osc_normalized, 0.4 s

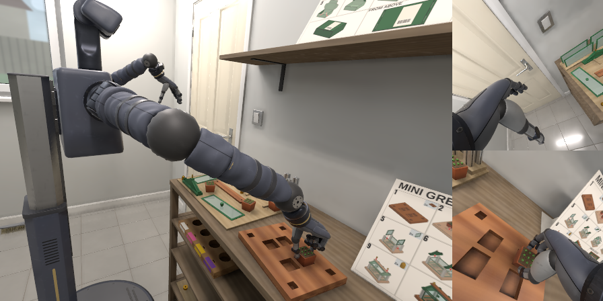R 465 -647 51, 0 -2 -100, 97 -23 1, 23, tips 15 21 124, 15 73 125, 6 45 63, -10 43 56, -22 42 51. L 456 259 388, 0 0 -100, -100 0 0, 96, tips 15 12 123, 21 -106 124, 4 -106 125, -13 -107 122, -28 -104 102. Base. Camera -79 -930 484, 60 75 -26, 79 -61 8

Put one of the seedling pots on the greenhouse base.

[0.005, 0.007, -0.018, -0.042, 0.013, -0.002, 0.84, 0.000, 0.000, 0.000, 0.000, 0.000, 0.000, 0.000, 0.000, 0.000, 0.000, 0.000, 0.000, 0.000, 0.000, 0.000, 0.000, 0.000, 0.000, 0.000, 0.000, 0.000, -1.00, 0.000, 0.000, 0.000, 0.000, 0.000, 0.000, 0.000, 0.000, 0.000, 0.000, 0.000, 0.000, 0.000, 0.000, 0.000, 0.000, 0.000, 0.000]
